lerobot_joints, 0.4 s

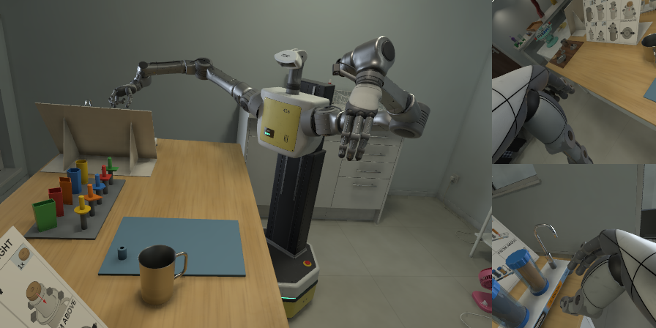R joints -31 108 16 68 164 -42 -1, 540 -727 163, 43 64 -64, 83 -55 0, 44, tips 14 21 134, 26 81 135, 7 81 135, -11 44 71. L joints 85 93 -52 92 81 -91 43, 609 570 366, 0 0 -100, -91 -42 0, 104, tips 9 10 133, 25 -112 135, 6 -113 135, -11 -113 131. Torso joints 624. Base. Camera 1329 888 601, -69 -61 -39, -69 72 10
{"right_j1.pos": -31.0, "right_j2.pos": 107.8, "right_j3.pos": 15.6, "right_j4.pos": 68.3, "right_j5.pos": 164.0, "right_j6.pos": -41.9, "right_j7.pos": -0.8, "right_grip.pos": 42, "right_thumb_x.pos": 13.7, "right_thumb_y.pos": 20.9, "right_thumb_z.pos": 133.8, "right_index_x.pos": 25.7, "right_index_y.pos": 80.8, "right_index_z.pos": 135.0, "right_middle_x.pos": 6.9, "right_middle_y.pos": 81.3, "right_middle_z.pos": 135.1, "right_ring_x.pos": -11.0, "right_ring_y.pos": 43.7, "right_ring_z.pos": 71.4, "left_j1.pos": 85.1, "left_j2.pos": 92.6, "left_j3.pos": -52.1, "left_j4.pos": 91.9, "left_j5.pos": 80.7, "left_j6.pos": -91.1, "left_j7.pos": 43.4, "left_grip.pos": 100, "left_thumb_x.pos": 8.8, "left_thumb_y.pos": 10.0, "left_thumb_z.pos": 133.1, "left_index_x.pos": 24.9, "left_index_y.pos": -112.4, "left_index_z.pos": 134.8, "left_middle_x.pos": 6.5, "left_middle_y.pos": -112.6, "left_middle_z.pos": 135.3, "left_ring_x.pos": -11.3, "left_ring_y.pos": -113.1, "left_ring_z.pos": 131.3, "t1.pos": 624.4, "forward.pos": 0.0, "left.pos": 0.0, "turn_left.pos": 0.0}

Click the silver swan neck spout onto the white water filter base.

{"done": true}
